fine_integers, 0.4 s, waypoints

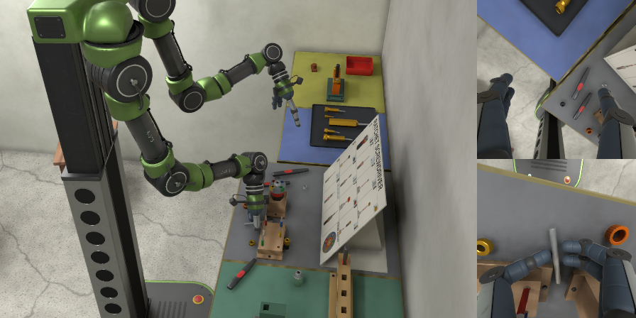R 396 9 853, -2 10 -99, -16 98 11, 15, tips 0 -16 129, 12 15 131, -12 15 131. L 511 399 1045, 14 4 -99, 50 -86 4, 126, tips 0 75 145, 12 -74 147, -12 -74 147. Base. Camera 424 -1361 2223, -4 78 -62, 100 4 -2
39643,868,85282,2534,-31163,-1638,1464,0,-1642,12939,1151,1531,13088,-1151,1531,13083,51091,39934,104464,-30232,-8181,-2231,12610,0,7518,14543,1151,-7409,14653,-1152,-7409,14653,0,0,0

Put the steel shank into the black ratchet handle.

39601,858,84787,2525,-31179,-1607,1451,0,-1634,12945,1152,1519,13095,-1152,1519,13091,51088,39917,104472,-30229,-8179,-2233,12610,0,7519,14542,1152,-7410,14652,-1152,-7410,14652,12,-13,-2
